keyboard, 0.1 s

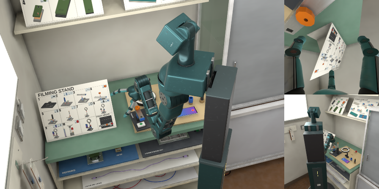R -192 1192 1372, -69 72 7, -54 -44 -72, 148, tips 0 -84 153, 73 42 153, -73 42 152. Base. Camera 1375, -4 64 77, 100 7 0

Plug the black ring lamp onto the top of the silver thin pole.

> d3 f3 w15 i1 e3 l3
